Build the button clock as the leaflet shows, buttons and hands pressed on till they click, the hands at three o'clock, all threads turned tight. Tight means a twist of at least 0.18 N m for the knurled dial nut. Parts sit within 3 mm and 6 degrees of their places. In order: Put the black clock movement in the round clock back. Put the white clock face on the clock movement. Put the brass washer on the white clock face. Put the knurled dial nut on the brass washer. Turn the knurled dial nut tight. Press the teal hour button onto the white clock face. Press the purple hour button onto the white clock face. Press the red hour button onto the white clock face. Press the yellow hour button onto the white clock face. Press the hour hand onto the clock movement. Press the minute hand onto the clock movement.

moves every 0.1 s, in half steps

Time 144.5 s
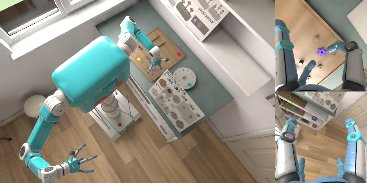C572 R432776244565566537534517408126t500427623i572500623m500572623r428500623e348785252 L540863428514599496559488420039t500526612i590500614m500474611r404500608e481795481

L468542496514506538500
L480530499509504525500
L492510500
hold
hold
hold
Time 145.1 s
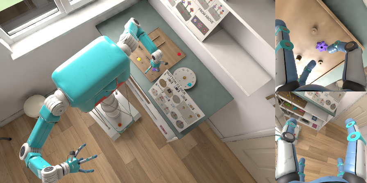C572 R432776244565566537534517408126t500427623i572500623m500572623r428500623e348785252 L536868428500600501558501419039t500526612i590500614m500474611r404500608e489798479

hold
hold
L500500498
hold
hold
L498512500
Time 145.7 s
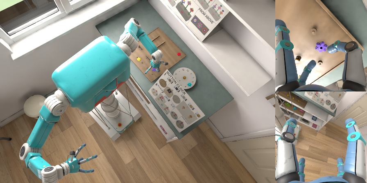C572 R432775244565567537534517408126t500427623i572500623m500572623r428500623e348785252 L536868427500600501558501419039t500526612i590500614m500474611r404500608e489798479

L496528501498500500500
L498532501
L500530500
L500524500
L500516500
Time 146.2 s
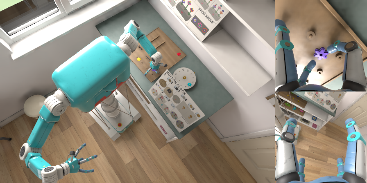C572 R432776244565567537534517408126t500427623i572500623m500572623r428500623e348785252 L536877427500600500558500419039t500526612i590500614m500474611r404500608e488801477

L500512500
L500508500
Li504500496r501500501
Li505500496r501500501
hold
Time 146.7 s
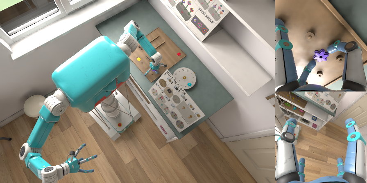C572 R432776244565566537534517408126t500427623i572500623m500572623r428500623e348785252 L536878427500600500558500418039t500526611i593500612m500474611r403500608e488802477

Li505500495
Lt500496500i504500496m500504500r500500501
Lt500495500i502500498m500505500
hold
Lt500496500m500505500
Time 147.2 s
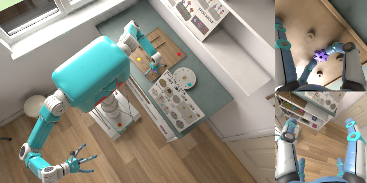C572 R432776244565566537534517408126t500427623i572500623m500572623r428500623e348785252 L536878427500600500558500418030t500522611i594500610m500478611r403500607e488802477

Lt500497500i502500498m500505500
Lt500497500
Lt500499500m500502500
Lt500500499i501500499m500503499r502500502
Lt500499498i499500501m500504497r504500504
Lt500497498i497500502m500505497r505500505
Li497500503m500504498r506500505
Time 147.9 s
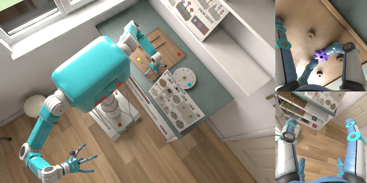C572 R432776244565566537534517408126t500427623i572500623m500572623r428500623e348785252 L536878427500600500558500418026t500520611i594500611m500481610r403500608e488802477

Li496500503r507500506
Lt500497499i495500504
L500500502i495500504r506500505
L500490502
L501476502
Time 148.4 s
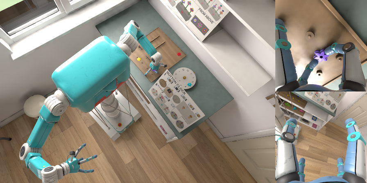C572 R432776244565566537534517408126t500427623i572500623m500572623r428500623e348785252 L536877427499600500558500418026t500520611i590500614m500481611r408500612e488801477

L501458502
L504442501
L521428499501504494500
L545426500503510486500
L571448503506516483500e545486502
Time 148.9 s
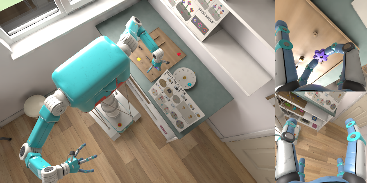C572 R432775244565566537534517408126t500427623i572500623m500572623r428500623e348785252 L541862427505600501555498417026t500520611i588500615m500481611r413500616e492795481

L594476504506522483500e557496493
L603492506505526489500
L605496507503526497500
L605496500504528501500
L603498492503532503500
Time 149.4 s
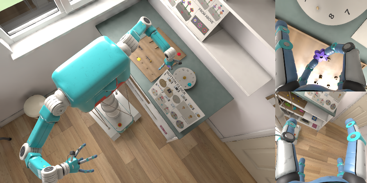C572 R432775244565566536534517408126t500427623i572500623m500572623r428500623e348785252 L569859428513599503533499406026t500520611i588500615m500481611r413500616e512793477

L600504479500534510500
L592510466500534516500e591508437
L567522471500526516500
L539532483500518510500
L516524494499510504500
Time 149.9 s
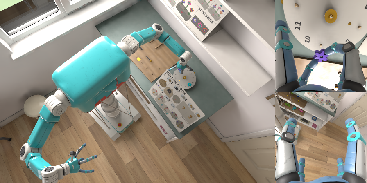C572 R433776243565567537534517408126t500427623i572500623m500572623r428500623e348785252 L590864422501600501507501400026t500520611i588500615m500481611r413500616e532794463

hold
hold
hold
L500504500
L500512500498500501500t500498499i501500499m500503499
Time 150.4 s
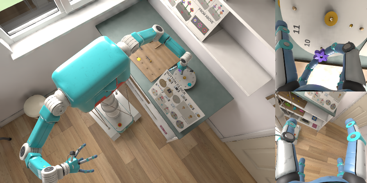C572 R432776244565567537534517408126t500427623i572500623m500572623r428500623e348785252 L590866422501600501506501400026t500520611i588500615m500481611r413500616e533795462

L499518498r497500498
L498522500t500499499i502500498m500502499
L500516500i501500499r496500497
L502508500
L500506502r497500498
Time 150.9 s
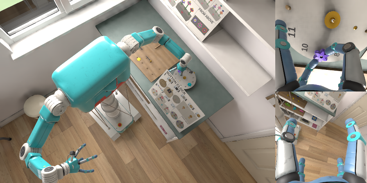C572 R432776244565567537534517408126t500427623i572500623m500572623r428500623e348785252 L590871421500600500506500400026t500520611i589500614m500481611r409500613e533797461

L498506501
L498504501t500499500i501500499
L500502500m500501500
Lt500499500i501500500
Lt500501500i500500501m500499500r499500500
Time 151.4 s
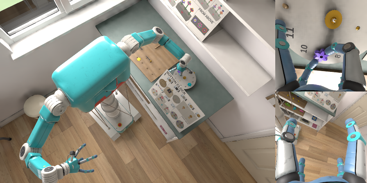C572 R432776244565567537534517408126t500427623i572500623m500572623r428500623e348785252 L590872422500600500506500400026t500520611i590500613m500481611r409500613e533798460

Lt500503500m500498500
Lt500504500m500496500
Lt500502500m500497500r499500500
Li501500499m500497500r498500499
Lr498500499
hold
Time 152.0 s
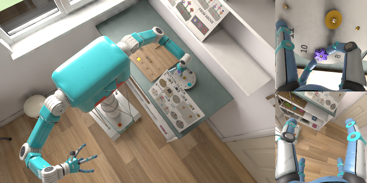C572 R432776244565567537534517408126t500427623i572500623m500572623r428500623e348785252 L590872422500600500506500400033t500523611i588500616m500477611r407500611e533798460

L500494500
L500488500i504500497
L498488501i504500497r498500498
L498490501i508500493r497500497
Li506500495
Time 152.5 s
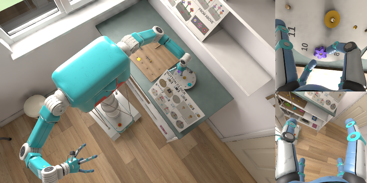C572 R432776244565566537534517408126t500427623i572500623m500572623r428500623e348785252 L590870422500600500506500400034t500523611i591500613m500476611r408500612e533797461

Li506500495
Li505500495r494500495
Li503500497
Li502500498
Lr498500498
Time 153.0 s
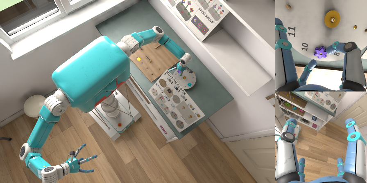C572 R432776244565567537534517408126t500427623i572500623m500572623r428500623e348785252 L590870422500600500506500400034t500523611i594500611m500476611r403500608e533797461

Lt500492500m500508500
Lt500497499m500504498
Lt500491495i500500499m500514492r501500501
Lt500497500i502500498m500505500r499500499
Lt500498501
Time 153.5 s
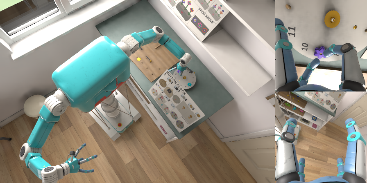C572 R432776244565567537534517408126t500427623i572500623m500572623r428500623e348785252 L590870422500600500506500400016t500515609i593500612m500486608r406500610e533797461

Lt500499503m500500504r498500498
Lt500499500m500502500
Lt500491494i501500499m500514490r501500500
Lt500498500i503500497m500501500r498500498
Lt500496498i502500498m500506497r499500499
L500500500t500503503i502500498m500494505r498500498
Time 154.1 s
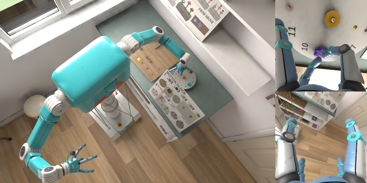C572 R432776244565567537534517408126t500427623i572500623m500572623r428500623e348785252 L590870422500600500506500400006t500511609i592500612m500491608r408500612e533797461

L500506500500500498500t500502502r498500498
L500508502i504500496
L500508502r495500496
L500508502
L498510501m500499501
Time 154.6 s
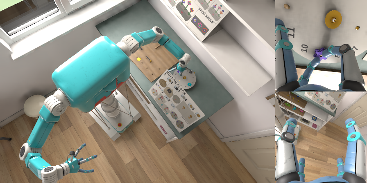C572 R432776244565566537534517408126t500427623i572500623m500572623r428500623e348785252 L590872422501600500506500400011t500512610i592500612m500488610r407500611e532798461

hold
L500508502t500501502m500498502
hold
Lt500502503
Lm500498503
L500498502t500508503m500492503
L500482502t500509503m500491503
L500466502t500514502m500487502e498490510
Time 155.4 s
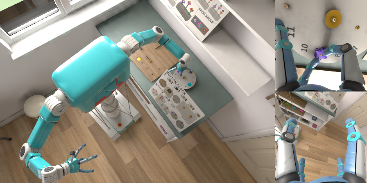C572 R433776244565567537534517408126t500427623i572500623m500572623r428500623e348785252 L590871422501600500506500400021t500518612i592500612m500483612r404500609e533797461

L500458502500498500500t500510500m500490500
L495460513500488498500t500505499m500494499
L495458532499476496500
L491462553499464494500t500499499
L487472571499452494500
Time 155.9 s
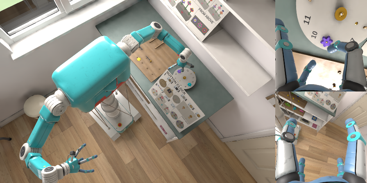C572 R433776244565567537534517408126t500427623i572500623m500572623r428500623e348785252 L589860428504600501523500403039t500526612i592500612m500474612r404500609e529792468

L487484581499446496500e452494536
L492494586499446498500
L499502588498446500500
L506508588498446501500
L515516584497446503500
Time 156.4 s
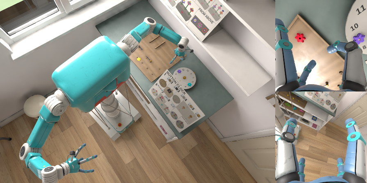C572 R432776244565566537534517408126t500427623i572500623m500572623r428500623e348785252 L588859452505600501568497427038t500526611i592500612m500474612r404500609e519791475

L522528581498448508500
L522536565498458508500
L517540541499472506500
L507530522500484502500
L502512509500494500500
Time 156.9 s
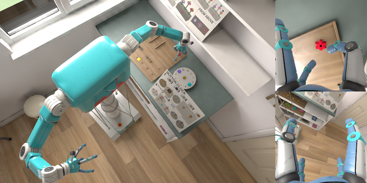C572 R433776244565566537534517408126t500427623i572500623m500572623r428500623e348785252 L592868467499600500589500454038t500526611i592500612m500474612r404500609e523794470

hold
L500498500
hold
L500500500500494500500
L500506500500484500500
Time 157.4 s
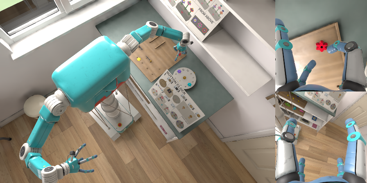C572 R432776244565566537534517408126t500427623i572500623m500572623r428500623e348785252 L592869467500600500591500458038t500526611i592500612m500474612r404500609e523795470

L502510500500476500500e500516490
L502512500500474500500
L500512498500474500500
L502510499500474500500
L502512500500480500500
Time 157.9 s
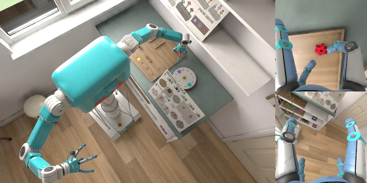C572 R432775244565567537534517408126t500427623i572500623m500572623r428500623e348785251 L593873467500600500598500481038t500526611i592500612m500474612r404500609e524798467

L500518502
L498522500
L498520500
L500514500
L500508500
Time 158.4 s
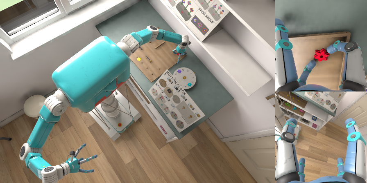C572 R432775244565567537534517408126t500427623i572500623m500572623r428500623e348785251 L593878467500600500598500483038t500526611i592500612m500474611r404500609e525800465

L500504500
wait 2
Lt500496500m500504500
Lt500495500
Lm500505500
Lt500497500m500504500
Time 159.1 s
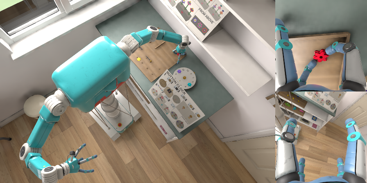C572 R432776244565566537534517408126t500427623i572500623m500572623r428500623e348785251 L593878467500600500598500483031t500521611i592500612m500477610r404500609e525800465

L498502501t500498501m500504501
Lt500498501m500504501
Lt500497501m500504501
Lt500499500m500505500
Lt500500499i503500497m500503499
Lt500499498i501500499m500504497r503500502
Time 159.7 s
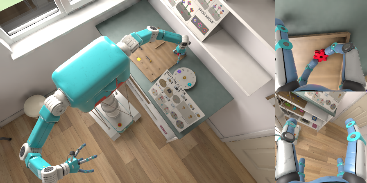C572 R432776244565566537534517408126t500427623i572500623m500572623r428500623e348785251 L593878467500600500598500483026t500520611i592500612m500481611r404500609e525800465

Lt500498498i499500501r504500504
Lt500497499i498500501r505500504
Li499500501m500504499
hold
Li497500502r504500503
L498500501i498500501r505500504
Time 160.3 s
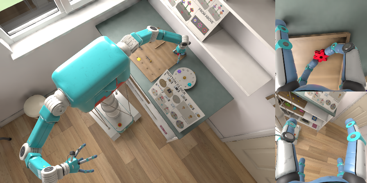C572 R432776244565566537534517408126t500427623i572500623m500572623r428500623e348785251 L593878467500600500598500483026t500520611i589500615m500481611r409500613e525800465

L498490501
L500474502i498500501r504500503
L500450500502498500500i496500503r502500501
L499434494502496499500e486480525
L492428471504490493500e471486528
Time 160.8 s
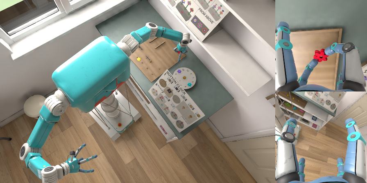C572 R432776244565567537534517408126t500427623i572500623m500572623r428500623e348785251 L593867466501600502599499485026t500520611i585500617m500481611r415500617e523797469

L486430445506482485500i499500500
L480454419505474481500
L484484402503468480500
L512496398497464485500i499500500m500505498
L542498403492462492500e541542442
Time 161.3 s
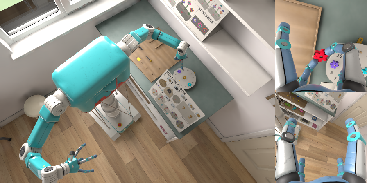C572 R432775244565566537534517408126t500427623i572500623m500572623r428500623e348785252 L593859442516598506598483513026t500520611i583500618m500481611r415500618e517800469

L564498412488462497500e561538426
L574500421489462502500e573524417
L578502424491460512500e587508403
L573506425491460520500e594494391
L553520441493468519500e572490404
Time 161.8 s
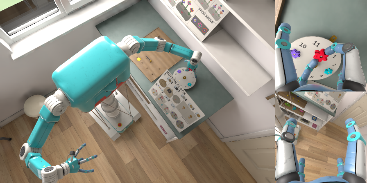C572 R433776244565567536534517408126t500427623i572500623m500572623r428500623e348785252 L613861420505600502587495549026t500520611i582500618m500481611r415500618e539805445

L532534462497480514500
L512524484498490508500
hold
L500498502
hold
hold
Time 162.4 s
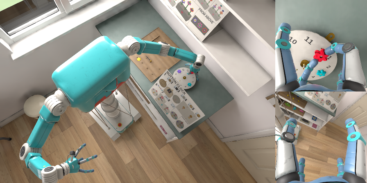C572 R432776244565567537534517408126t500427623i572500623m500572623r428500623e348785252 L615866417500600501583499555026t500520611i582500618m500481611r415500618e545804434

L500502500t500498499i502500500m500503498r495500497
L500506498i503500499r494500496
L500514498i503500498
L500520500i503500497r496500497
L499516504m500502499r497500498
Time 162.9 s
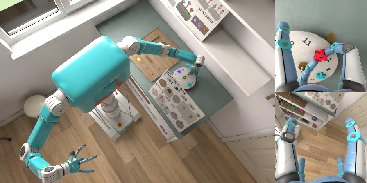C572 R432776244565566537534517408126t500427623i572500623m500572623r428500623e348785251 L615869416500600501584499555026t500520611i585500617m500481611r410500614e546804433

L499508504500500498500t500499500i504500497
L498506500r498500498
L499506498i503500499
L500504498i502500499r498500498
L500502500t500499499m500501499
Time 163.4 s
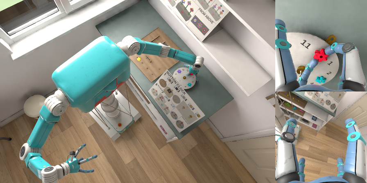C572 R432776244565567537534517408126t500427623i572500623m500572623r428500623e348785251 L615872416501600501583499555026t500520612i591500613m500481611r411500614e546805432

L500500502i499500501m500501500r498500499
Lt500501500m500499500r499500499
Lt500503500i499500500m500498500
Lt500504500m500496500
Li499500500
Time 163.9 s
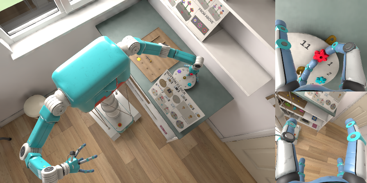C572 R432776244565567537534517408126t500427623i572500623m500572623r428500623e348785252 L615872416501600501584499555030t500522611i589500614m500479611r410500614e546805432

Li501500499r498500499
Li504500497r496500497
Li505500496r496500496
L500494500i505500496r496500497
L498488500i504500497
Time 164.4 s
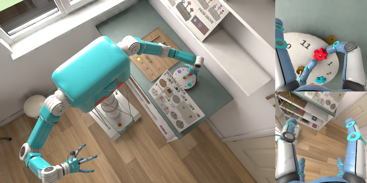C572 R432776244565567537534517408126t500427623i572500623m500572623r428500623e348785251 L615871416501600501583499555034t500524611i593500610m500477611r406500610e546805432

L498488501
L500490502i502500499r499500499
L500494500
hold
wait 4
L498498501
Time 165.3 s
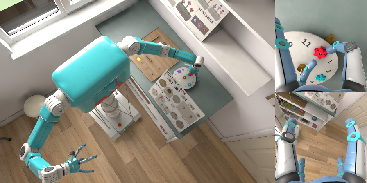C572 R432776244565567537534517408126t500427623i572500623m500572623r428500623e348785251 L615870416501600501584499555034t500524611i596500609m500477611r404500609e546804433

hold
hold
hold
L500500500
L500504500
L500504500
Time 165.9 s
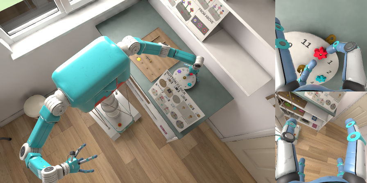C572 R432776244565567537534517408126t500427623i572500623m500572623r428500623e348785251 L615871416501600501583499555034t500524611i596500609m500477611r404500609e545805433

L500502500
L500504500
L500506502
hold
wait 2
Lt500495500m500505500
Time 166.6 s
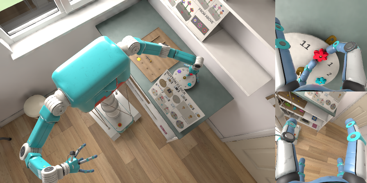C572 R432776244565567537534517408126t500427623i572500623m500572623r428500623e348785251 L615872416501600501584499555034t500524611i596500609m500477611r404500609e546805432

hold
Lt500495500m500505500
Lt500496500m500505500
Lt500501500m500501500
Lt500500499i499500501m500503498r502500502
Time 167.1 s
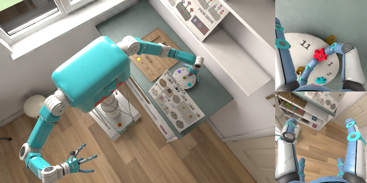C572 R432776244565566537534517408126t500427623i572500623m500572623r428500623e348785251 L615872416501600501584499555026t500520612i596500609m500481612r404500609e546805432

Lt500500498i498500502r504500504
Lt500498499i497500503m500504498r505500504
Lr503500503
Li497500502
hold
hold
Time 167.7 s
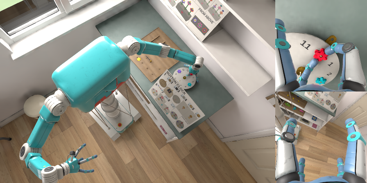C572 R432776244565567537534517408126t500427623i572500623m500572623r428500623e348785251 L615872416501600501584499555026t500520611i591500612m500481611r409500613e546805432

L500498500500502502500i497500502
Li498500502
Li499500501r498500498
Lt500499499m500502499r499500499
Lt500501500i501500499m500501500r499500500
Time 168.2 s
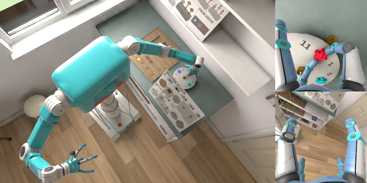C572 R432776244565566537534517408126t500427623i572500623m500572623r428500623e348785251 L615872416500600501584499554026t500520611i590500614m500481612r410500614e546804432

Lt500502500m500498500r499500500
Lt500503500m500497500
Lt500504500m500496500
Lt500502500i501500499m500496500r499500499
Li503500498r496500497
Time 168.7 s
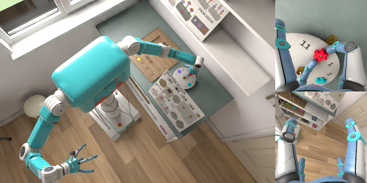C572 R432776244565567537534517408126t500427623i572500623m500572623r428500623e348785251 L615872416500600501584499554033t500524611i591500613m500477612r410500614e546804432

Li504500497r496500497
L498494500i504500497
L498490500i502500498r496500497
L500486502r496500497
L500488502i501500499
